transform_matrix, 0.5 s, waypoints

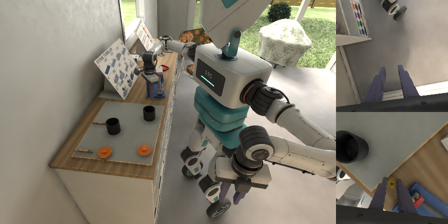R 309 -324 68, 0 0 -100, 12 -99 0, 23. L 341 430 178, 0 0 -100, -82 58 0, 32. Base. Camera 640 590 750, -34 -69 -64, -90 43 2
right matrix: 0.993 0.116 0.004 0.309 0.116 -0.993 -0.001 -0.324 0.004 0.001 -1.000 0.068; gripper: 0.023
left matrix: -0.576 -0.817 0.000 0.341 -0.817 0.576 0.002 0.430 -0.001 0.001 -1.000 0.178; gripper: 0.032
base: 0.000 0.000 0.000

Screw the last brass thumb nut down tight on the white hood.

right matrix: 0.783 0.622 0.000 0.227 0.622 -0.783 -0.004 -0.452 -0.003 0.003 -1.000 0.113; gripper: 0.000
left matrix: -0.576 -0.818 0.000 0.340 -0.818 0.576 0.002 0.429 -0.002 0.001 -1.000 0.178
